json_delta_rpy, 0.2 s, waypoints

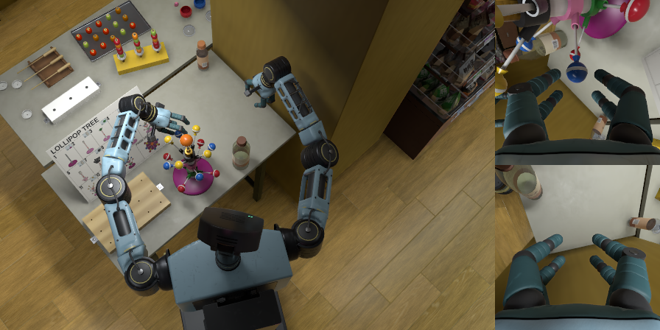R 641 -237 271, 17 22 -96, 90 36 24, 40, tips 18 -28 131, 19 28 131, -19 27 131, -19 -28 131. L 609 53 212, -11 -59 -80, 42 70 -58, 46, tips 19 31 131, 19 -31 131, -19 -31 131, -19 31 131. Base. Camera -233 55 1897, 36 -11 -93, -24 -97 3

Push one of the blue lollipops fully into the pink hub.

{"right": {"position": {"x": -0.1, "y": 0.3, "z": 0.2}, "thumb": {"thumb_x": -0.4, "thumb_y": -0.8, "thumb_z": -0.5}, "index": {"index_x": 0.0, "index_y": -0.1, "index_z": -0.1}, "middle": {"middle_x": 0.0, "middle_y": -0.5, "middle_z": 0.3}, "ring": {"ring_x": 0.0, "ring_y": 0.2, "ring_z": 0.1}}, "left": {"position": {"x": -0.8, "y": 1.5, "z": 2.2}, "grip": 0.23, "thumb": {"thumb_x": 0.0, "thumb_y": -12.0, "thumb_z": 0.0}, "index": {"index_x": 0.0, "index_y": 12.0, "index_z": 0.0}, "middle": {"middle_x": 0.0, "middle_y": 12.0, "middle_z": 0.0}, "ring": {"ring_x": 0.0, "ring_y": -12.0, "ring_z": 0.0}}, "base": {"forward": 0.1, "left": 0.1, "turn_left": 0.0}}
